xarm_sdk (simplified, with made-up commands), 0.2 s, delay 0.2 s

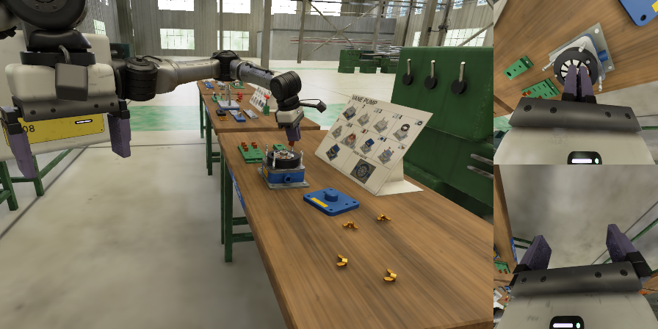R 519 -77 1131, 0 0 -100, 0 -100 0, 94. L 326 621 986, 7 28 -96, 27 -93 -25, 4. Camera 911 -175 1256, -66 66 -36, 70 72 2
right.set_servo_cartesian([519.0, -77.3, 1131.2, 180.0, 0.0, 0.0])
right.set_gripper_position(850)
left.set_servo_cartesian([326.4, 620.5, 985.9, -165.3, -8.0, 14.4])
left.set_gripper_position(35)

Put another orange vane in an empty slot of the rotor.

right.set_servo_cartesian([519.2, -77.3, 1131.3, 180.0, 0.0, -0.1])
left.set_servo_cartesian([328.1, 618.2, 980.0, -155.2, -0.4, 25.6])
left.set_gripper_position(0)
